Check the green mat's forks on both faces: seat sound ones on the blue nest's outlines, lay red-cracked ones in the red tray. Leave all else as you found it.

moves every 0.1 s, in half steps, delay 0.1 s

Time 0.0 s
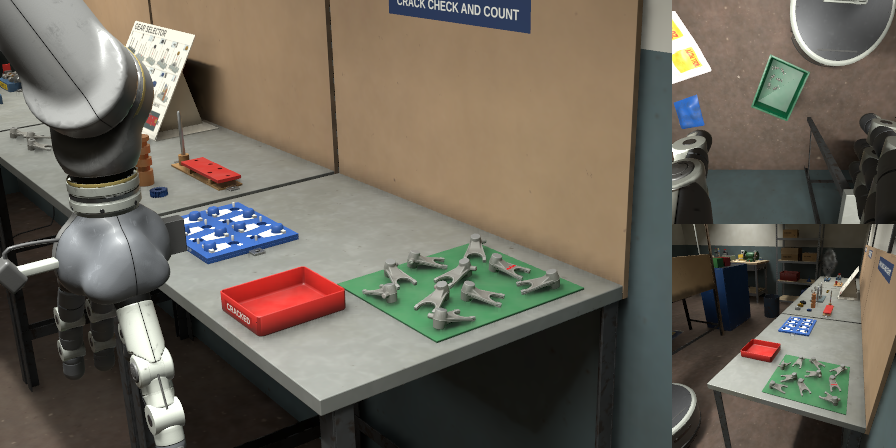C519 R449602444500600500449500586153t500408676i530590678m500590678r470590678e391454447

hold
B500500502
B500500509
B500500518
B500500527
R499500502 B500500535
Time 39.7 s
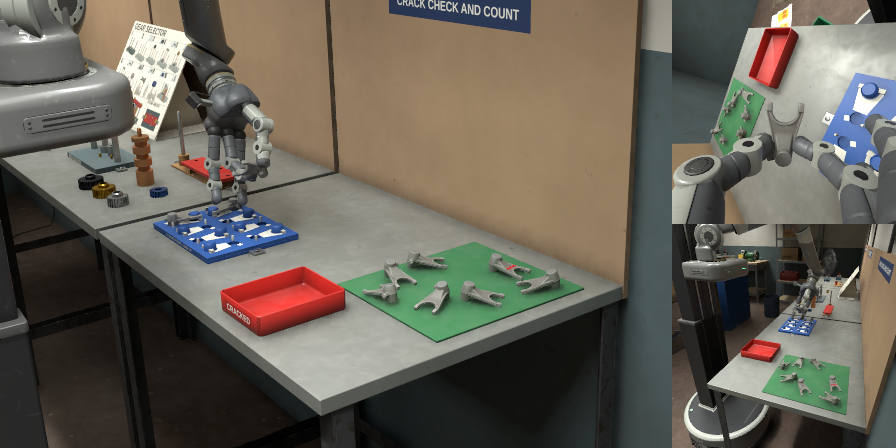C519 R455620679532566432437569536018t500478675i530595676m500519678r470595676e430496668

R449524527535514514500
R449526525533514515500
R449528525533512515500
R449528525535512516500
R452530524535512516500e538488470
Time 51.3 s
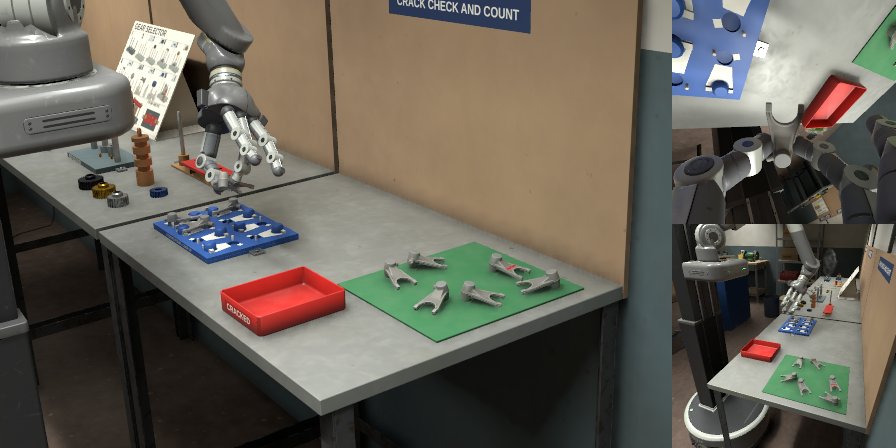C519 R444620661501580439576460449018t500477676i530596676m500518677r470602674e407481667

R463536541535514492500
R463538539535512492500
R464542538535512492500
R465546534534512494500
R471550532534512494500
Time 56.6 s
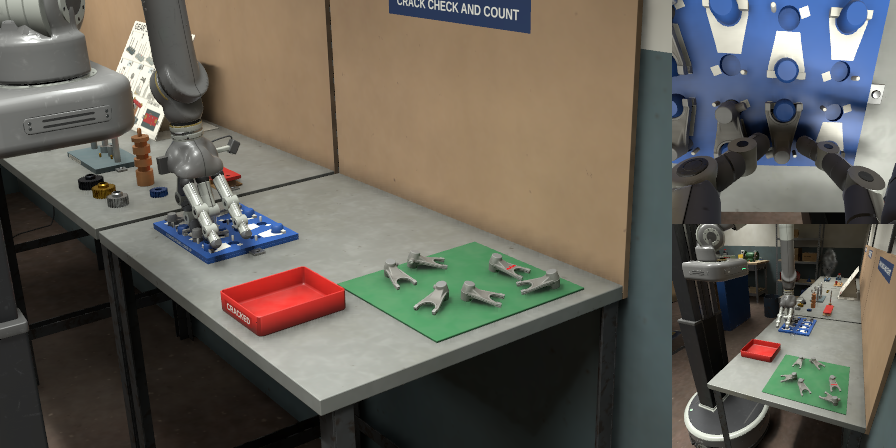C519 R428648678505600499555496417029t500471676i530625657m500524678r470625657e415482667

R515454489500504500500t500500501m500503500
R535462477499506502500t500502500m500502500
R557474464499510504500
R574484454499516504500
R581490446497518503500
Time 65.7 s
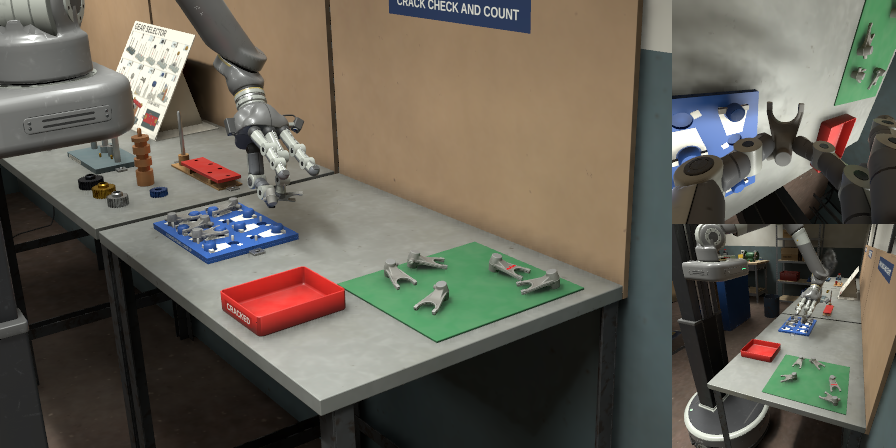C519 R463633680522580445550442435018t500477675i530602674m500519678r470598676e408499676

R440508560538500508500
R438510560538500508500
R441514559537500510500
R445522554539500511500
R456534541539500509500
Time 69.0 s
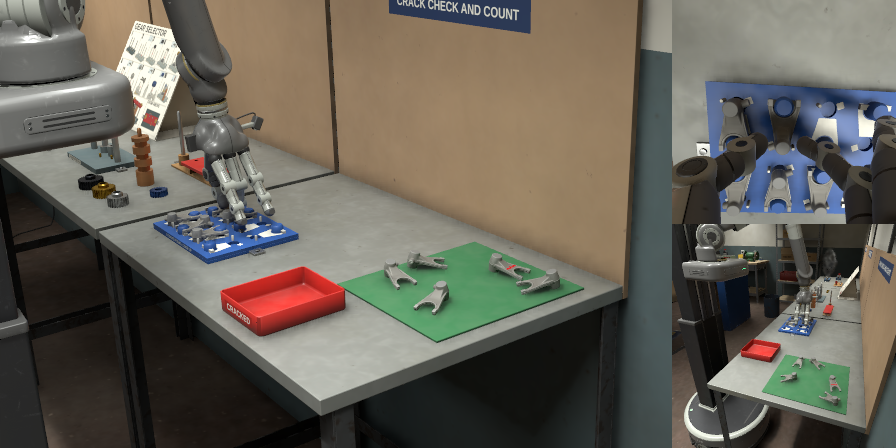C519 R439643702508600501555497417032t500470676i530604673m500524678r470603673e415485668

R556472466497514503500i500513491r500511492e545476472
R573484455497520503500r500506496e564486469
R585492447499522504500i500512490r500506495e571492467
R588494444498522506500
R588494444498522506500i500505496r500509492
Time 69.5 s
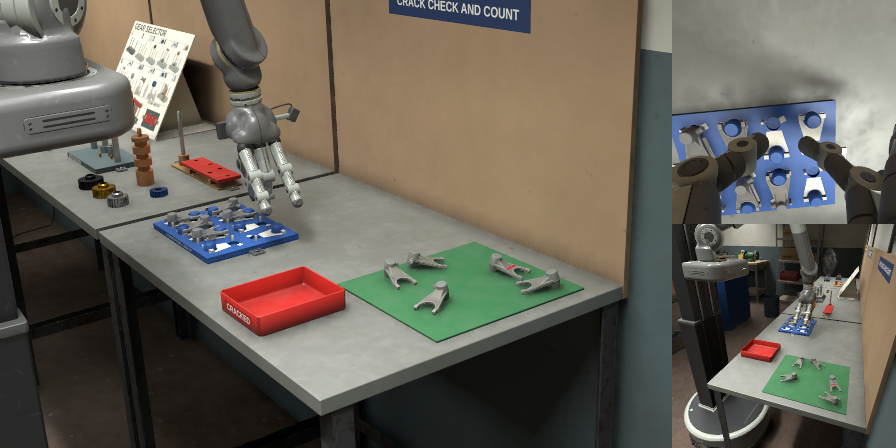C519 R458638691505600499541497409032t500471676i530619662m500526678r470616664e428479660

R588496444499522504500i500505496r500508493
R590498445499524504500i500505496
R588498444499522504500i500503497
R588498444499522504500
R588500444499522504500
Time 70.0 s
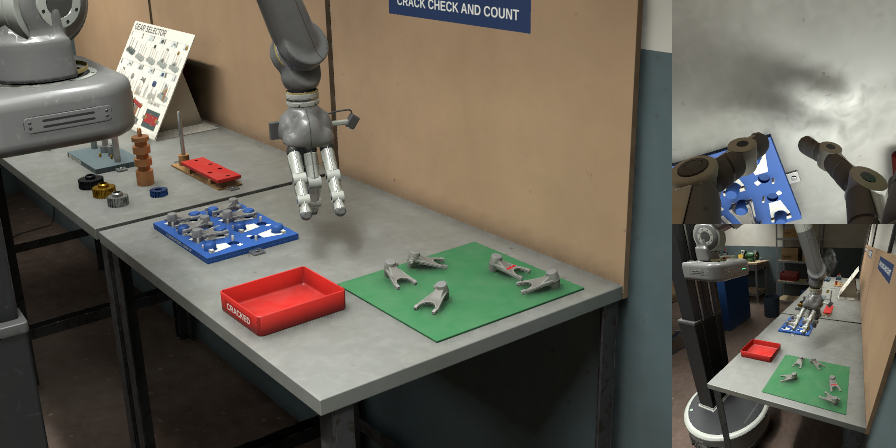C519 R483637675500600497520497402032t500471676i530624658m500526678r470624657e447479649

R588500444500522504500e561516453
R588500444500522504500e560518450
R589500442500522504500
R589502442500522504500
R588500444500522504500
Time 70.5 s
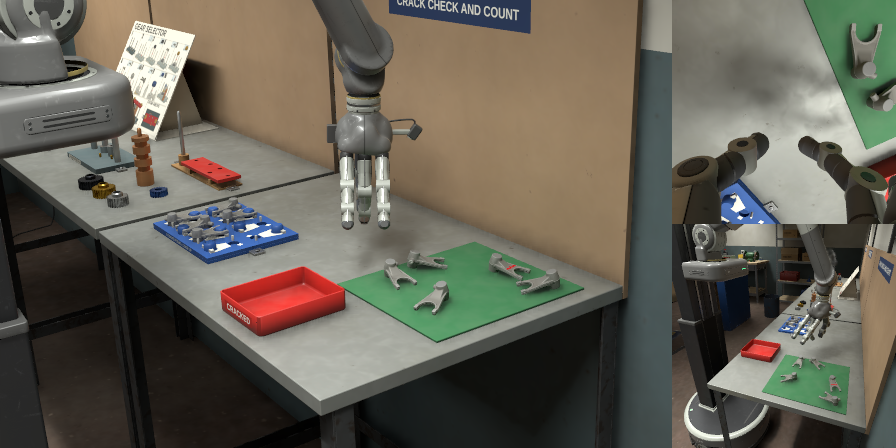C519 R507637659495600497499497400032t500471676i530625657m500526678r470624657e463484637

R588500444500522504500
R589502442500524504500
R589502442500524504500
R588502444501522503500
R588504444501522503500
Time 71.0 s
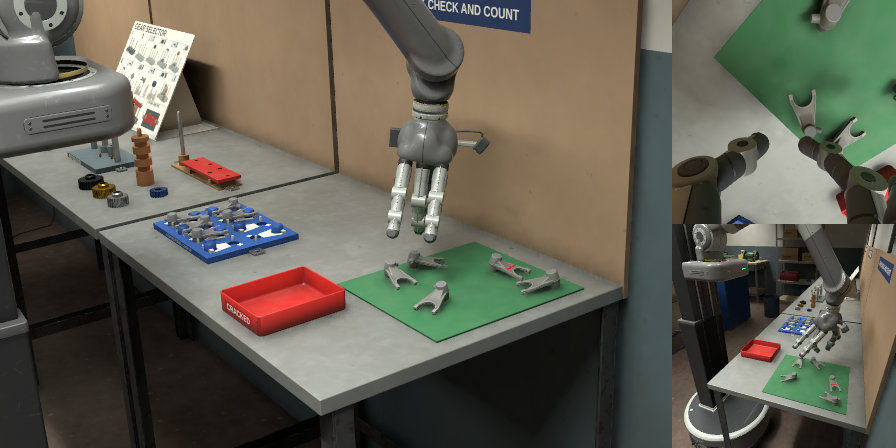C519 R532637644489599499477496403032t500471676i530625657m500526678r470624657e475494626

R589504442501522503500
R588506444501522503500
R578508449503522503500
R566510457503522503500
R548514469501520503500
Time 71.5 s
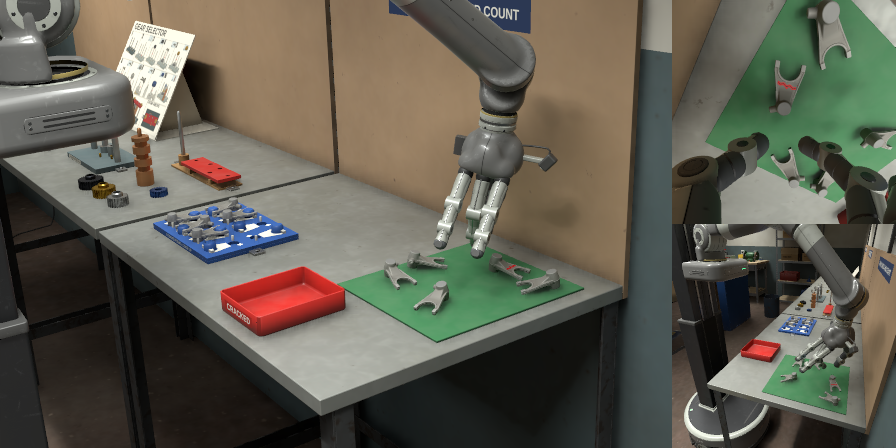C519 R555639629485599503456496410032t500471676i530625657m500526678r470624657e485511615

R529518481502516501500
R514514492502508501500
hold
R500500500
hold
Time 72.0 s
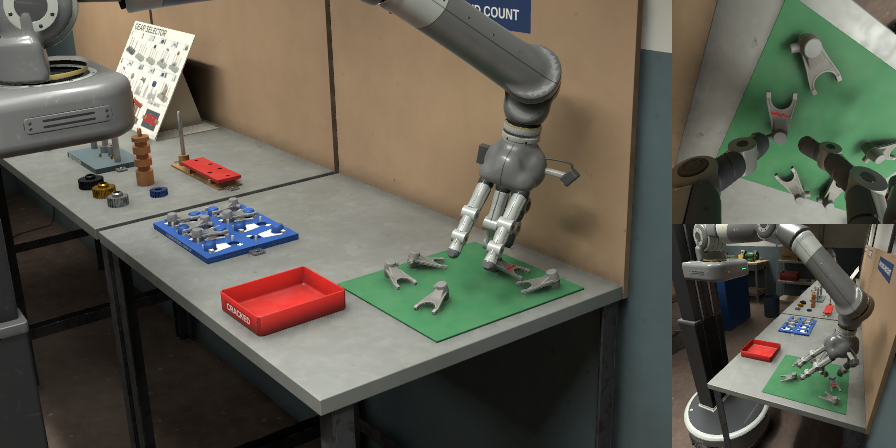C519 R561642625484599505448496415032t500471676i530625657m500526678r470624657e488522610

R499502502
R500516500501502498500
R500530500
R500536500
R500534500498500499500
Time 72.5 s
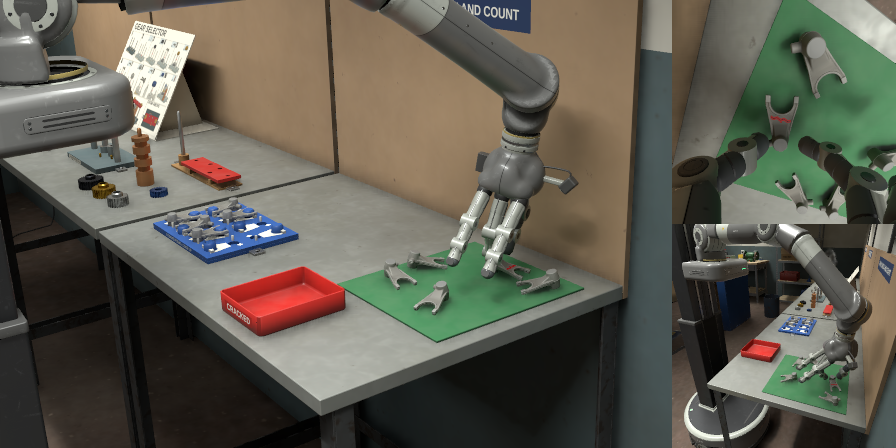C519 R561646625485599506447497415032t500471676i530625657m500526678r470624657e488524610

R500526500
R500518500t500504500m500497500
R501510503t500512500m500488500
R501506503t500512500m500488500
Rt500503499i500499501m500497499
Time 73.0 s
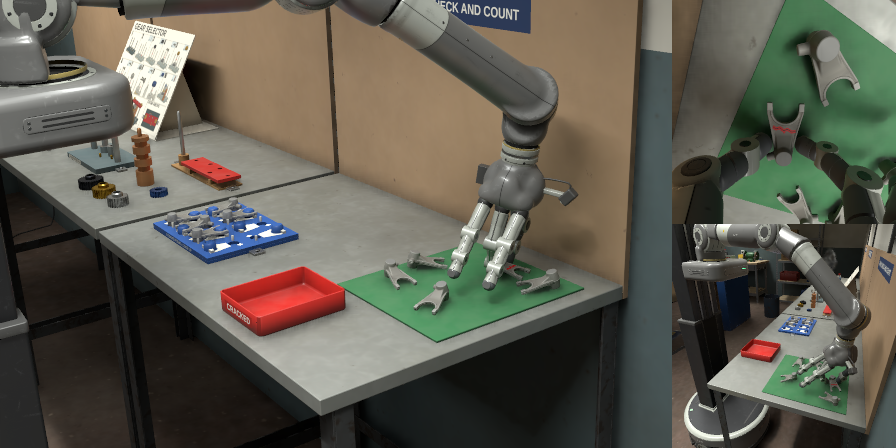C519 R562650626486599506448497415022t500476676i530625657m500520679r470624657e489530610

R497508497t500504498i500496504m500494497r500496503
R497508497t500507496i500493506m500489494r500493506
Rt500508497i500493506m500488495r500492506
Rt500509497i500492506r500492506
R497496497497500501500i500492506r500492506
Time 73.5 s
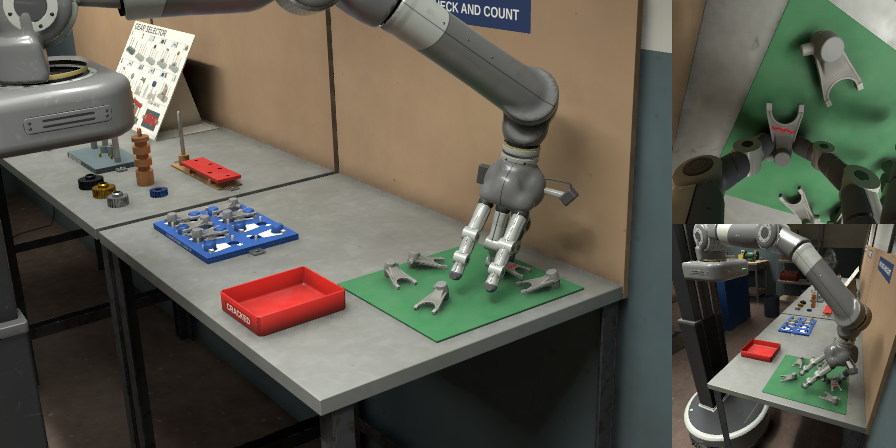C519 R562651627486599506448497415019t500477675i530618663m500518677r470617663e489530611

R495484496493500502500i500492506r500492505
R494468500483496500500i500492505r500492505
R489456502471492497500i500492505r500492505e486468548
R481450504467490498500i500494504r500493504
R473450503465490497500i500494504r500493504
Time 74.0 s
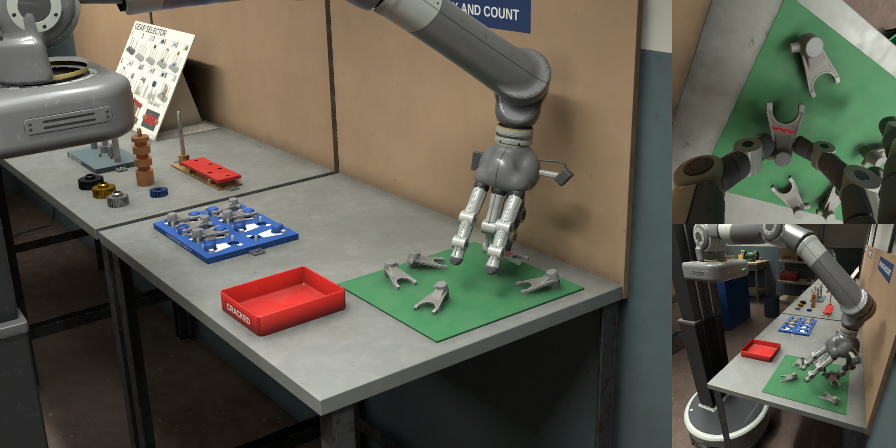C519 R560644626487599490451485414018t500477675i530606671m500519677r470605671e487525616

R468452500465490497500i500496502r500493504
R463454501465490497500i500499500r500494503
R461456502464490499500i500500499r500495503
R458458503464490499500i500498501
R458460503465490497500i500496502r500498501
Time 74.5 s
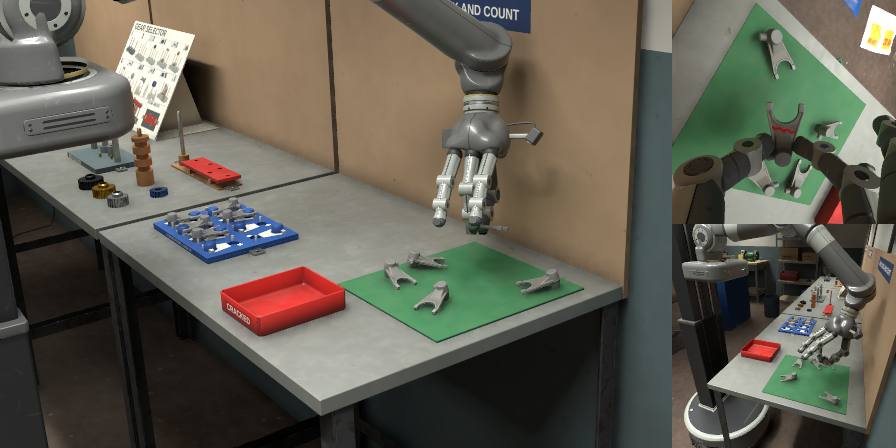C519 R550631625492590458458459419018t500477675i530601673m500519677r470596676e477515635

R458460503465490497500i500495502
R457462505464490499500
R457462505464490499500i500497501
R457462505465490497500
R457462505465490497500
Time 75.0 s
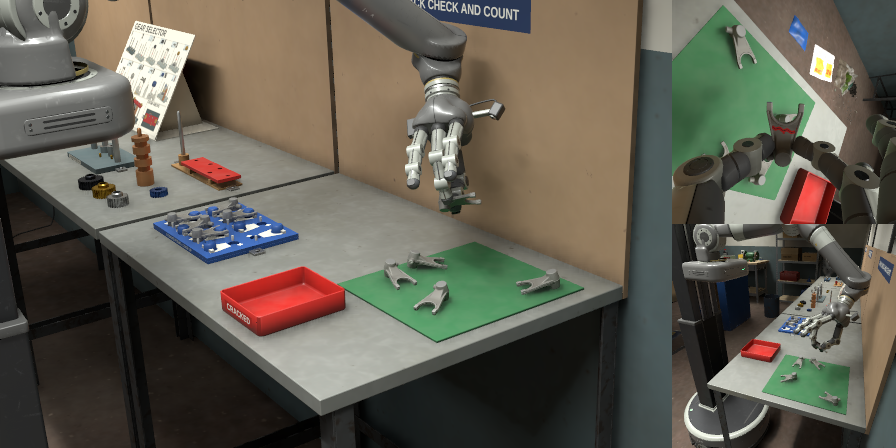C519 R539620626500572431464436433018t500477675i530596676m500519677r470595676e462513652

R457462507462492498500
R458464508462492498500
R460464508465490497500
R460462508467490498500
R462462509465492497500
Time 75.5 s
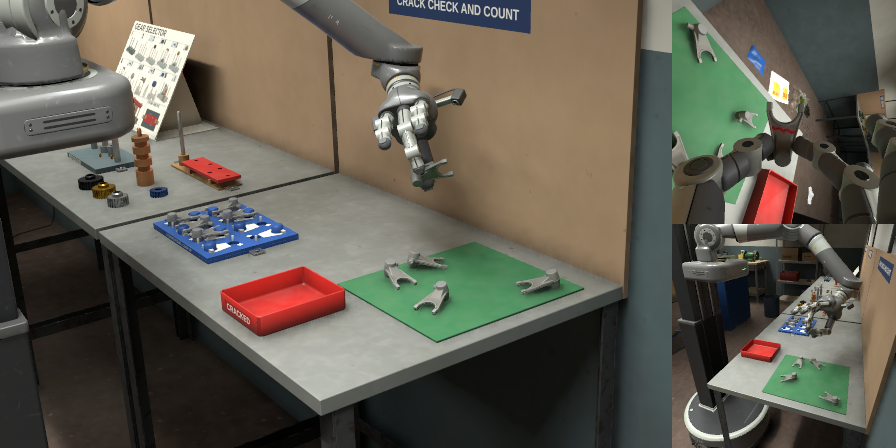C519 R528609627509546412467418454018t500477675i530595676m500519677r470595676e447517666

R463464507465492497500
R467468509465490497500
R471472508465490497500
R480480507468492498500
R488486504475494499500
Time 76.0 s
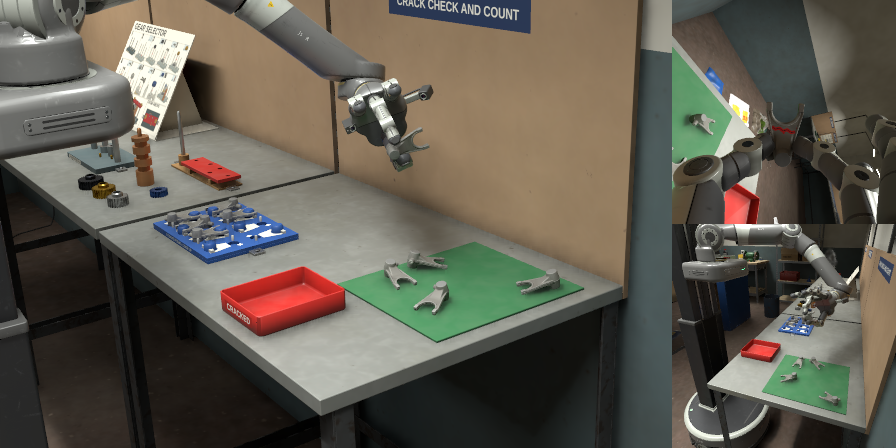C519 R519599630519515403467408479018t500477675i530595676m500519677r470595676e433526674

R493492502486498499500
R497496501494500500500
hold
hold
R490506492509496505500
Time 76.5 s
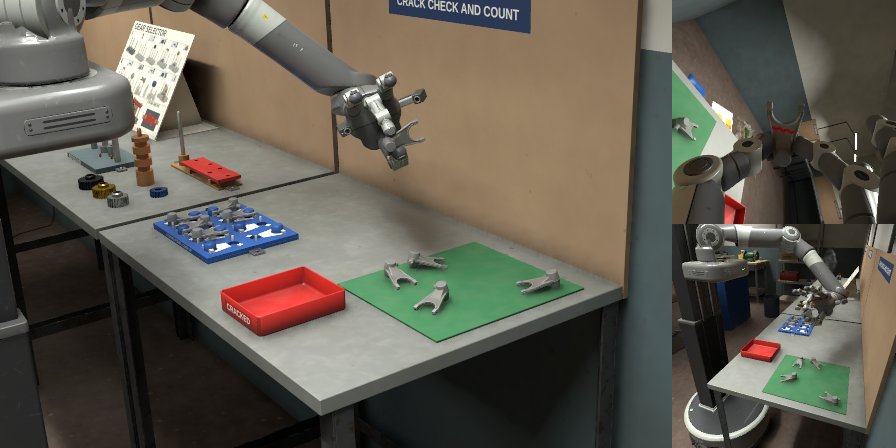C519 R518598630521506402467406488018t500477675i530595676m500519677r470595676e429532676

R482512486516494513500
R472518483521492519500e487422499
R466524478524490520500
R460530476526488521500
R454532474526488523500
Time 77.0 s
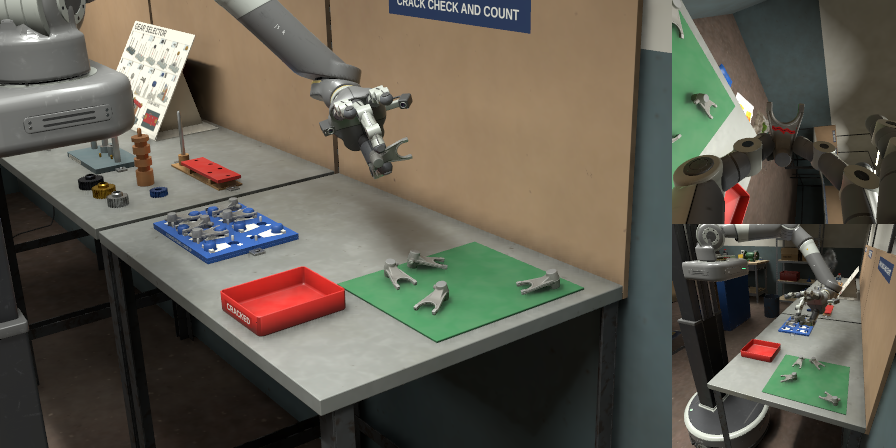C519 R511603626526526407483406469018t500477675i530595676m500519677r470595676e426517676

R454532474526490523500
R456534474526490521500
R457534473526490521500
R457532473526490523500
R457534473526490523500
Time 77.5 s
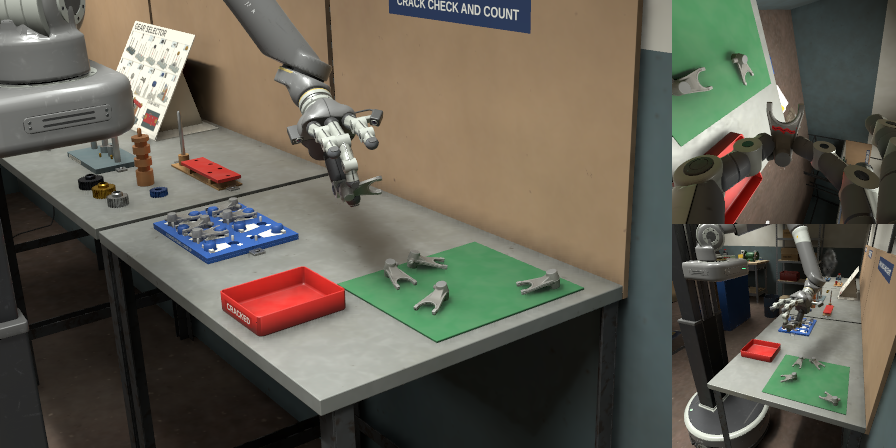C519 R499614618527553419506415447018t500477675i530595676m500519677r470595676e424497671

R460534471526490521500
R460536471526490521500
R460536471526490523500
R461540474526488523500e545462455
R465540474526488521500e553470452
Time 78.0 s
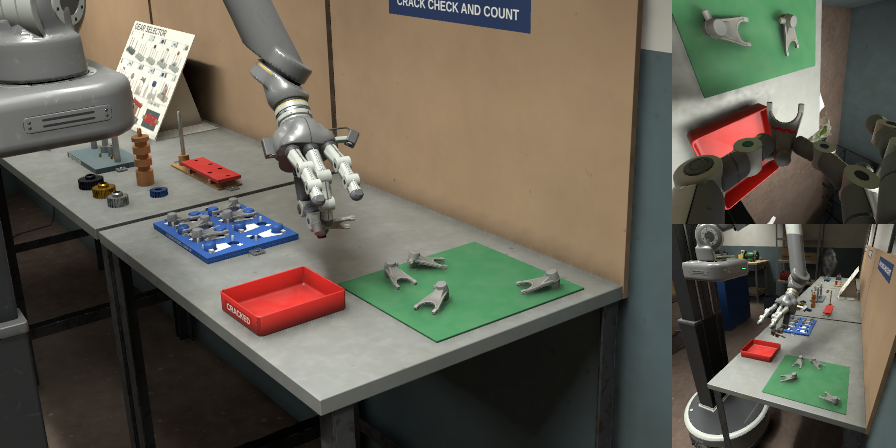C519 R487625611521575438529434431018t500477675i530595676m500519677r470595676e430484663

R467542474526490523500e557478453
R468546477526490523500e566488451
R475550482526490521500e576498443
R482552485527490523500e585506434
R490550487526490523500e593508420
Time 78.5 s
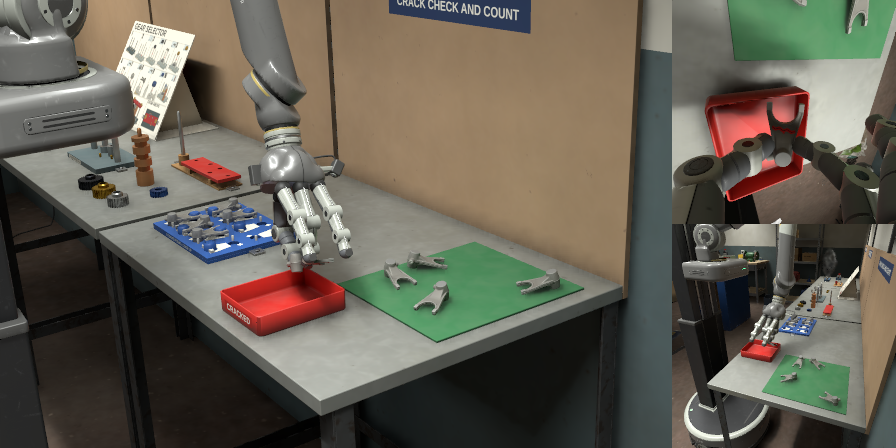C519 R478639606509591460549461422018t500477675i530595676m500519677r470595676e447480650

R499542491524490520500e589508408
R502532494518494514500e563512432
R501524498509498505500e534516468
R497520501e516516491
R500516500t500507498m500491497e507516503
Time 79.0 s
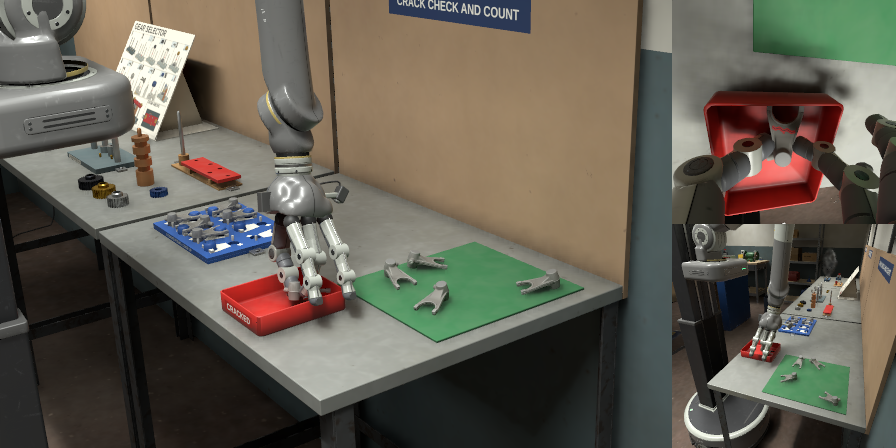C519 R477649604499597474557479421018t500477675i530595676m500519677r470595676e465484634

R501510498t500503499m500497499e505510504
R501506496500500500500t500499500m500501500e502508505
Rt500497501m500501500e500506506
R503504499t500496501m500501500
hold
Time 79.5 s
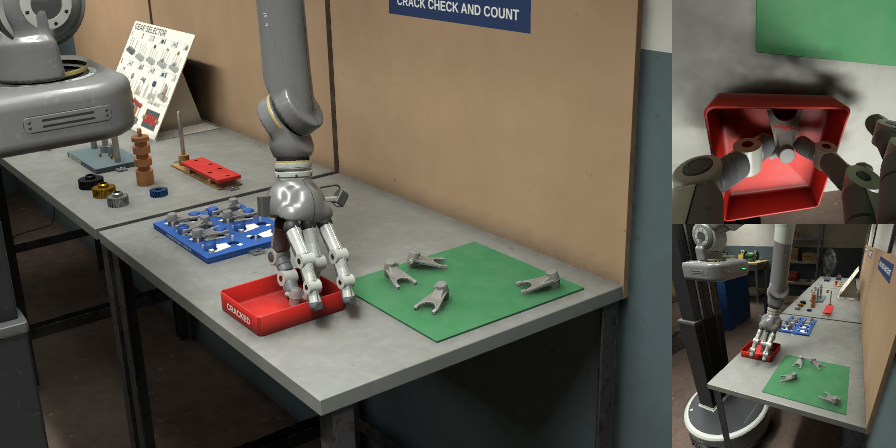C519 R477650604499597475558480421021t500478675i530595676m500521678r470595676e466485633

R501504498t500496501m500501499
Rt500495501
Rt500495501
Rt500494501
Rt500494502
Rt500494502
Rt500493502
hold
R500502500
R500486500t500492503
R500466500t500491503m500501500
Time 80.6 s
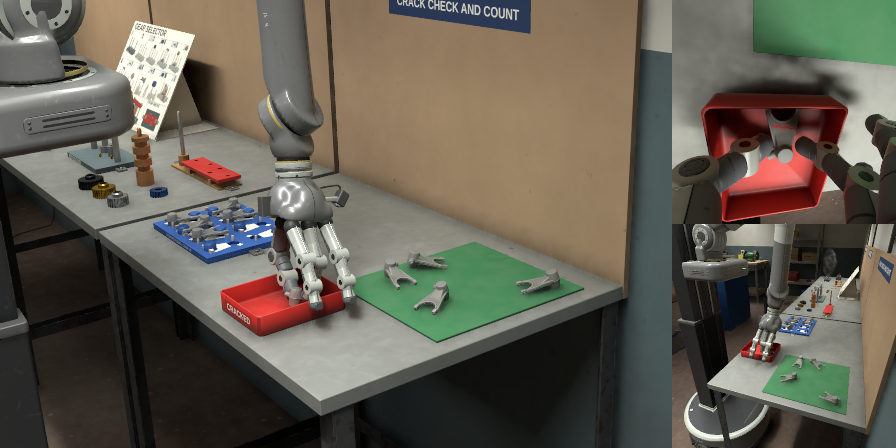C519 R478650604499597475557480421024t500475674i530595676m500522677r470595676e466485633

R510454506501504498500t500499501i500511494m500502501r500511494
R525452514503508497500t500502499i500519489m500503501r500519489
R547464527508512497500t500503499i500520488r500520488
R568480539510518495500i500517488r500518488
R583488547514522492500i500511492
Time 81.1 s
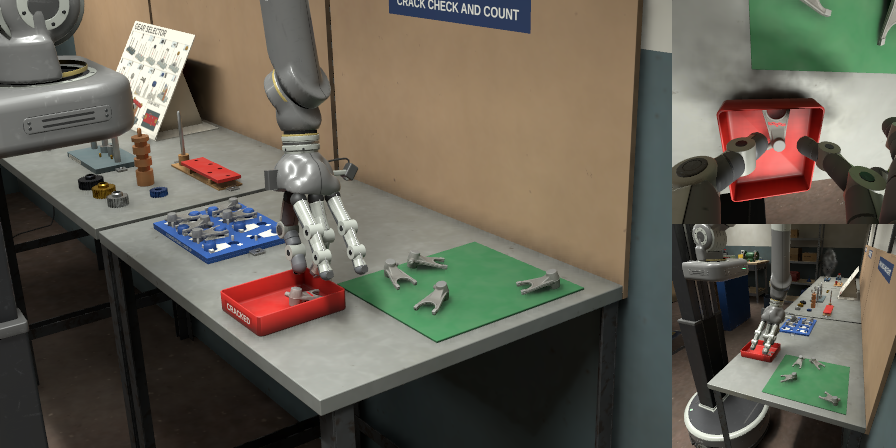C519 R483639608500598478552481417031t500470676i530612667m500525678r470611667e464475624

R587492553514522491500t500501500i500508494r500508494
R587496553513522490500m500501500
R587498553513522490500
R587500553513522490500i500500499r500501499
R587502553511520487500
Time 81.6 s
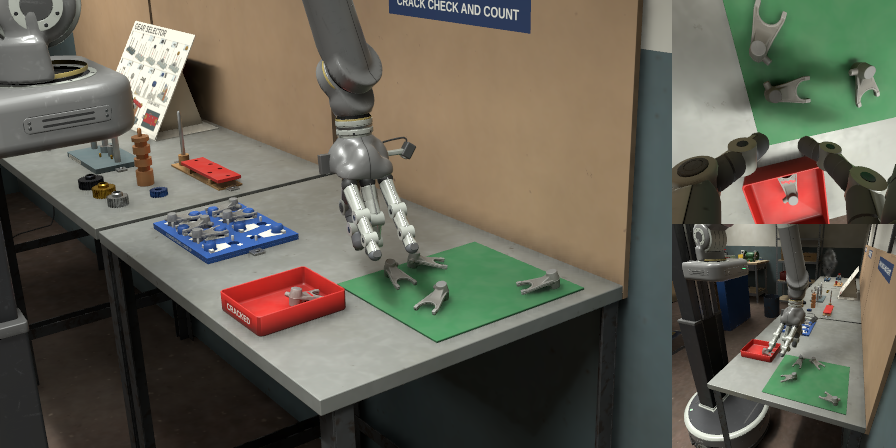C519 R507637622505599489532488406031t500471676i530624657m500526678r470624658e470477616

R578506547510520487500i500501499
R566508541510522487500i500503497
R545514528510520487500i500503497
R524522516509516488500i500505496
R510516506505510491500
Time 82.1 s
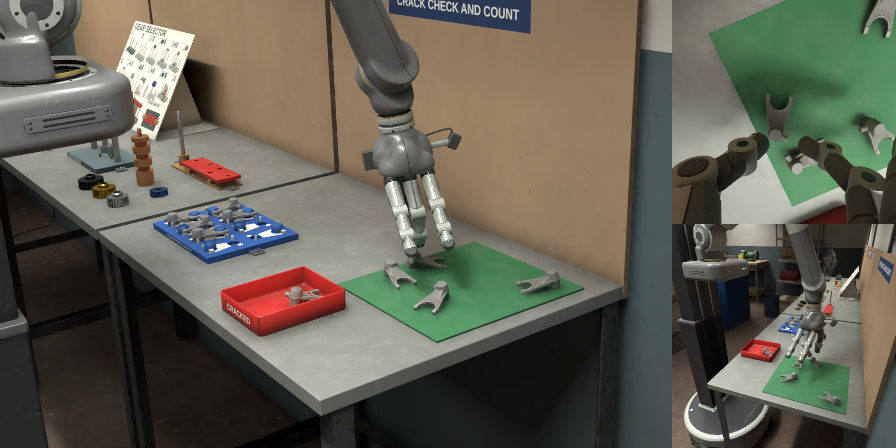C519 R527639634514599496511494401031t500472676i530620661m500526678r470624657e473484619

hold
R500500500
hold
R500502500i500502498
R496514500500498500500
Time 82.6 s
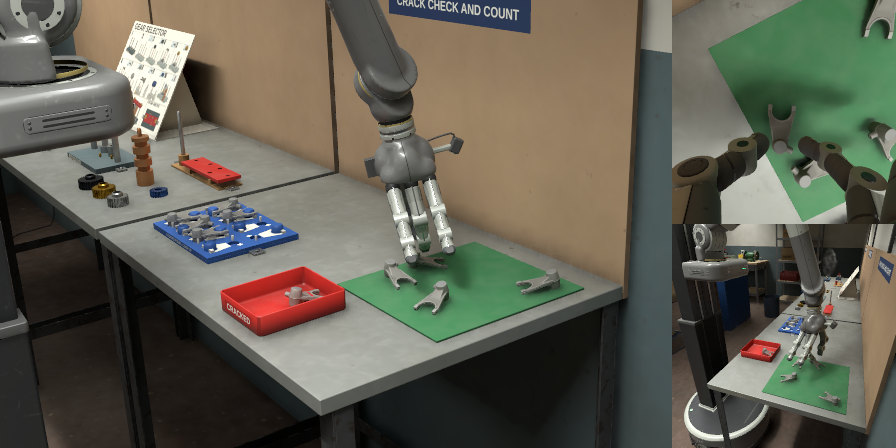C519 R528641635518598498506497400031t500472676i530624658m500526678r470624657e473486621

R494530500
R496538499500498500500
R499536497
R501526498
R500518500t500503500i500502498m500498500
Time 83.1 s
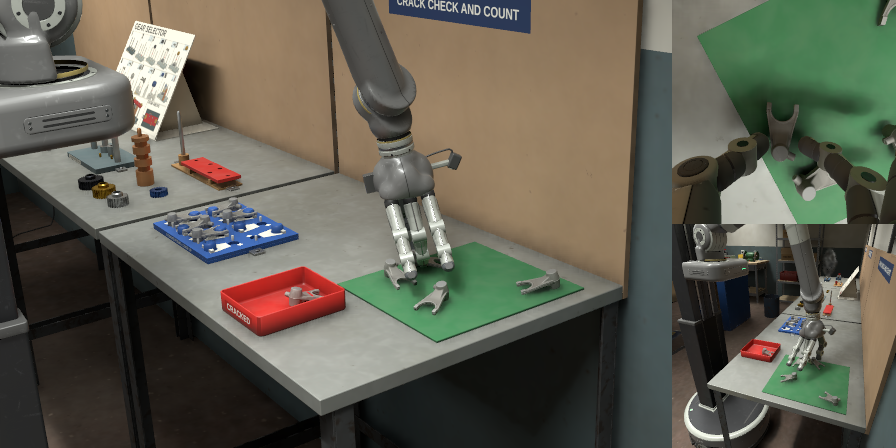C519 R528649635518598498508496400031t500472676i530623659m500526678r470624657e476491623

R499510504t500511500m500490500
R499506504t500511500m500489500
R499506502t500501500m500499500
Rt500503498i500501499m500495497r500498502
Rt500505497i500497502m500489495r500493506
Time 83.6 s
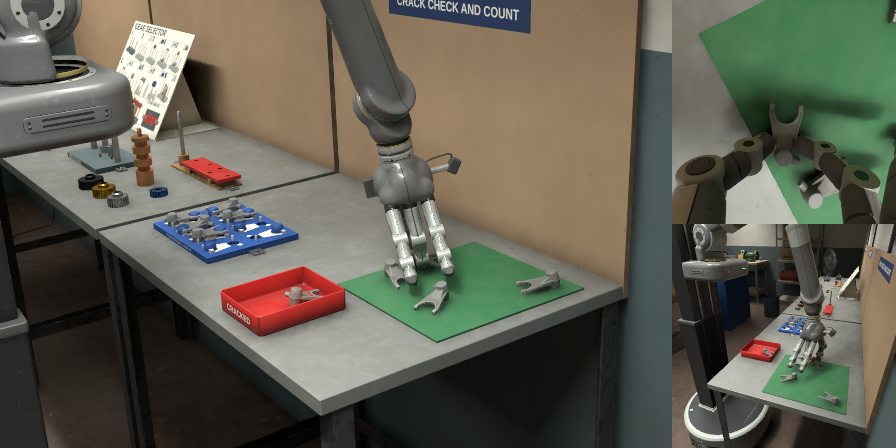C519 R528650637518598499508497400021t500477676i530622659m500521679r470624657e476493623

Rt500507497i500493506m500487495
Rt500508498i500492506r500492506
R500502496495496502500i500494504r500492506
R501498496491490507500i500495503r500492506e503504497
R501492498487482512500i500493504r500492505
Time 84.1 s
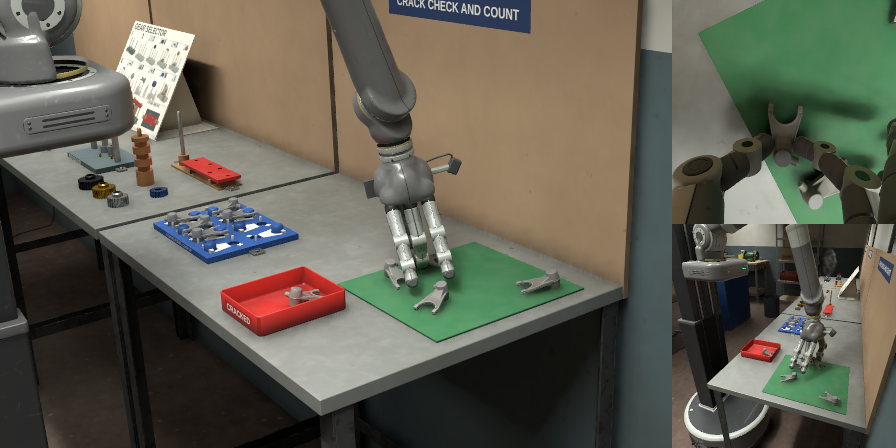C519 R528651637517598498509496401019t500477675i530612668m500519677r470615665e476493623

R503486499483476515500t500507498i500492505m500491497r500492505
R503482503483476517500i500492505m500490497r500493504
R502480501483476517500t500508497i500494503m500489496r500492504
R503480497483474517500t500507498m500490497e505510498
R505482493483474517500t500508497i500498501m500489496r500494503e506516500
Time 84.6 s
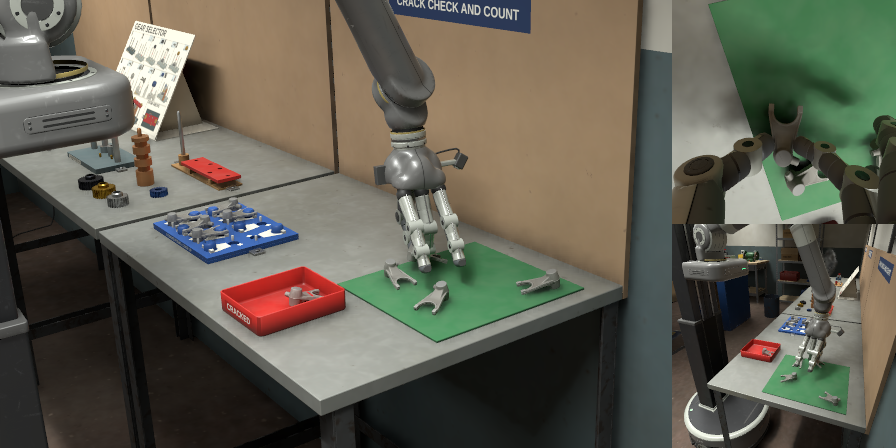C519 R528647636505599486531485406019t500477675i530601674m500520677r470603673e477495622

R505486491483474515500i500496501r500494503e505518504
R504488491483474515500m500488496e505522510
R505490487483476517500i500496501
R506492485483476517500
R504496484483474517500
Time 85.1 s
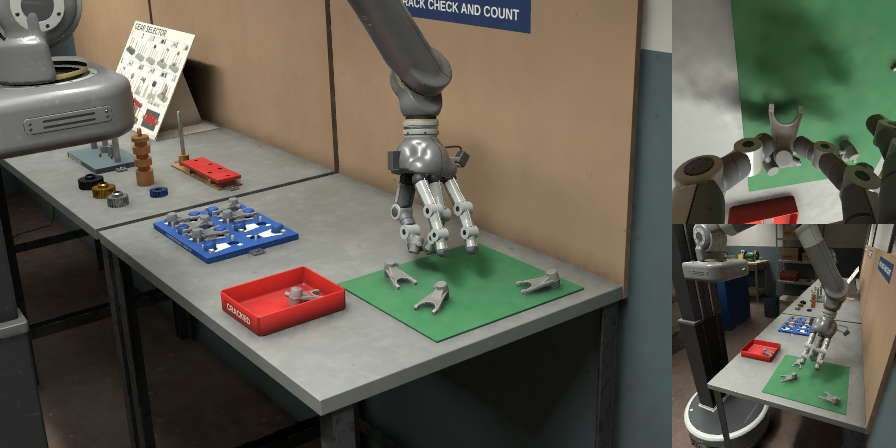C519 R529643633495595470556478420019t500478675i530595676m500520678r470595676e479500623

R505496487483474517500
R503498486483474517500
R504498484483474517500
R504498484483474517500
R504498484483474515500
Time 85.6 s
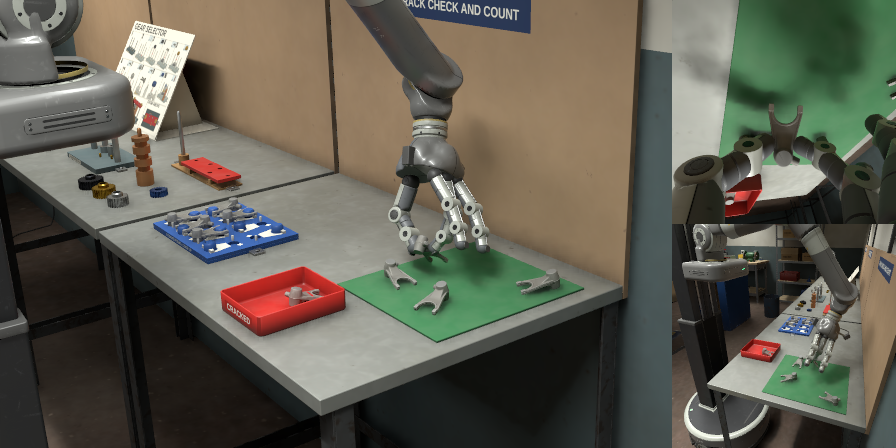C519 R530642628489588453578478441019t500478675i530595676m500520678r470595677e479509628

R504500484483476515500
R503500486483474517500
R504500484481474516500
R502502484482474514500
R501504486483474517500
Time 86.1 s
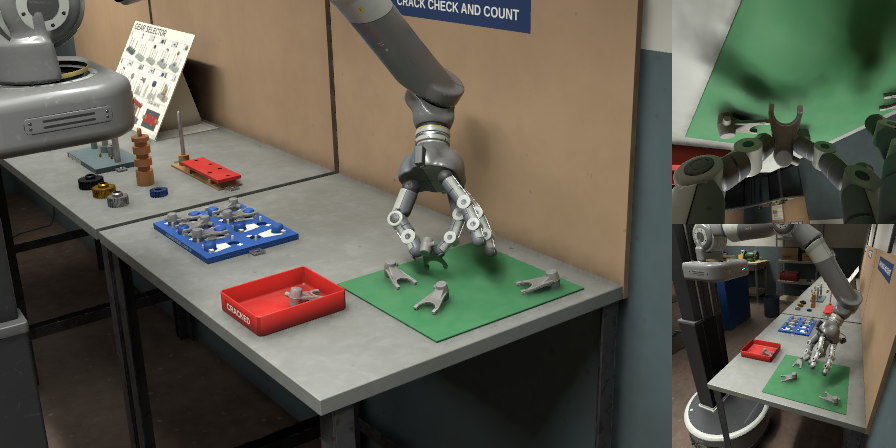C519 R531642624490577437593484466019t500478675i530595676m500520678r470595677e478518634

R502504490483476517500
R500508494483474515500
R499508497483474515500
R498512506479484511500
R501514513474494505500
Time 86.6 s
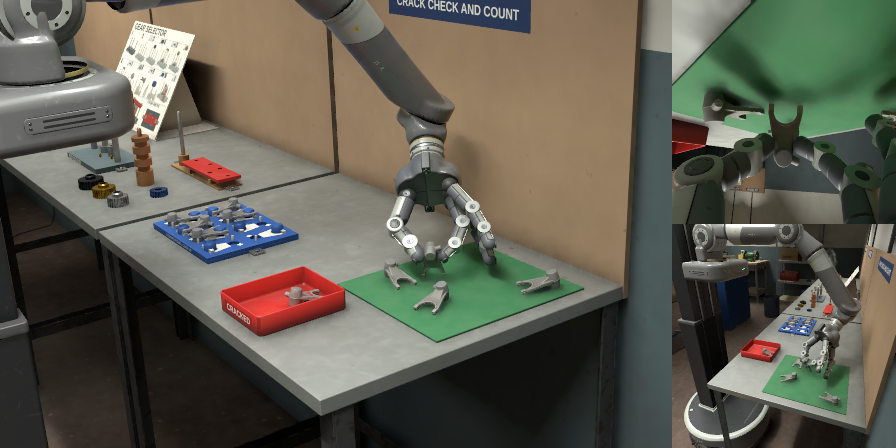C519 R532643621497565424600496492019t500478675i530595676m500520678r470595677e474527640

R501512520482498502500
R500508523496500500500
R501506520511502500500
R502504518529500498500
R501504515537500497500
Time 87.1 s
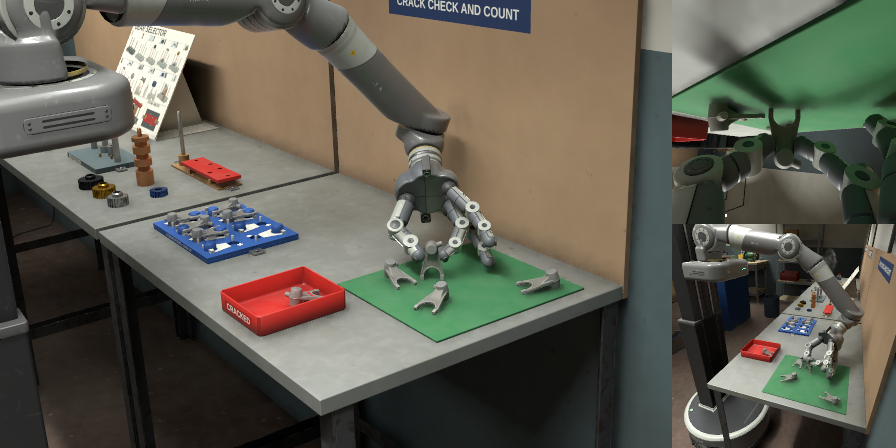C519 R532645626497557418600497495019t500478675i530595676m500520678r470595677e471540644

R500506511540502496500e530408456
R499506508540502496500e530412445
R500508506540500496500
R499508504539500498500
R500508500539500498500
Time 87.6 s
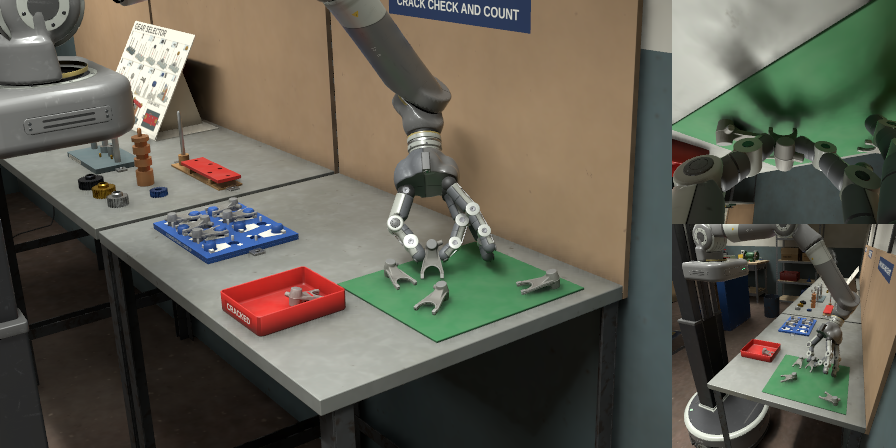C519 R532647630500582443600496494020t500478675i530595676m500520678r470595677e478516633

R499510497540502496500
R499508497540502496500
R501506498539502498500
R501506498539502498500
R500506496538500495500
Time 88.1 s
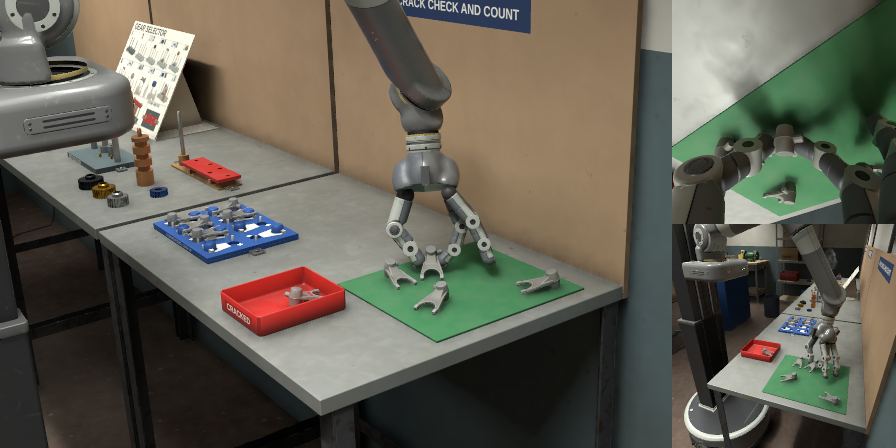C519 R532649631502597475600496493020t500478675i530595676m500520678r470595677e483503614

R500506496538500495500
R500504496539502498500
R500500494539502498500
R501500496527500497500
R501500498511500498500
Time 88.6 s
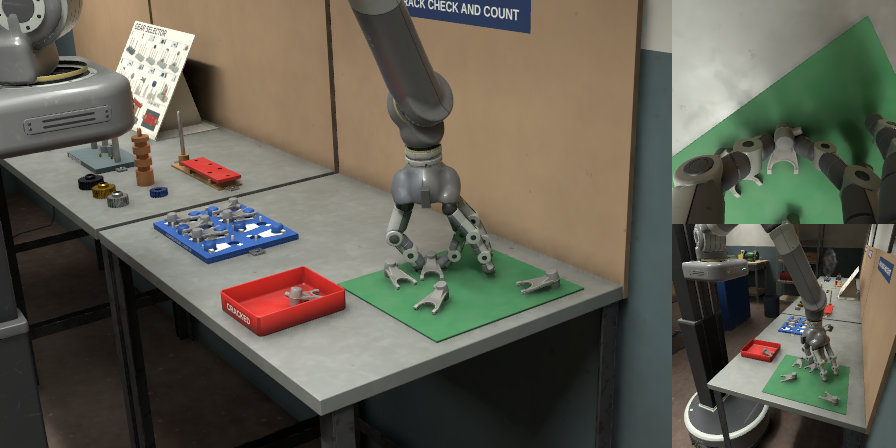C519 R532651631505599510600496491019t500478675i530595676m500520678r470595677e487500588

hold
hold
R497482501502502501500
R490462505500504500500
R466454515496512500500
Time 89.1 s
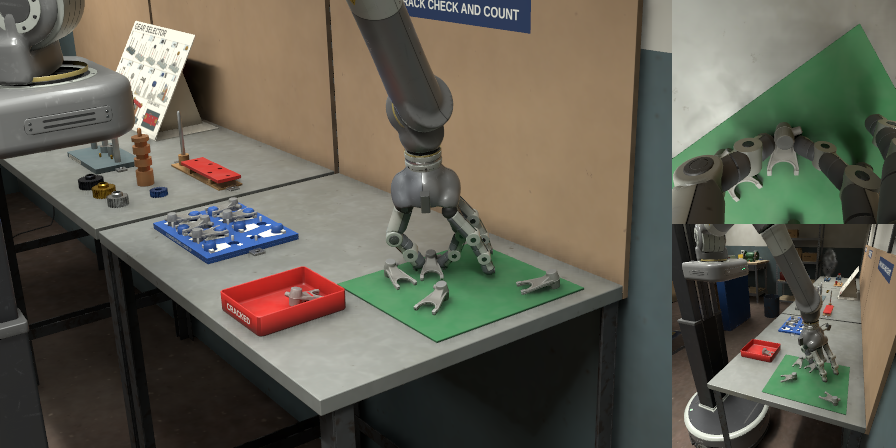C519 R532649631505599515599496491019t500478675i530595676m500520678r470595677e487499584

R440460526495522502500
R421470538493526502500
R409480540493526502500
R404486542493524502500e455456594
R404490542492524503500e452466595
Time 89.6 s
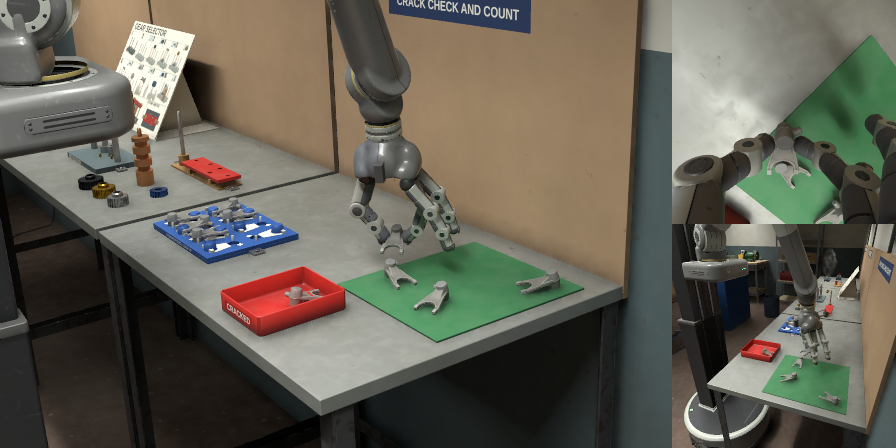C519 R515640638507599510596496472019t500478675i530595676m500520678r470595677e478483602

R404494542494524504500e447472598
R404496542494526504500e442478593
R404496542492526503500e439484586
R404496542492524503500
R404498542494524504500
